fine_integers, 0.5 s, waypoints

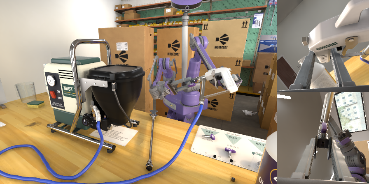R 286 568 243, -44 79 43, -57 12 -81, 30. L 235 738 292, 79 54 30, 60 -58 -55, 32. Camera 787 1211 447, -30 -90 -31, -95 33 -1
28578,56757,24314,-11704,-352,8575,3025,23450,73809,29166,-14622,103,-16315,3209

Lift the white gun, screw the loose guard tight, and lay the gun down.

28257,57243,24627,-11351,-929,8946,53,23328,73726,29334,-14627,125,-16408,0
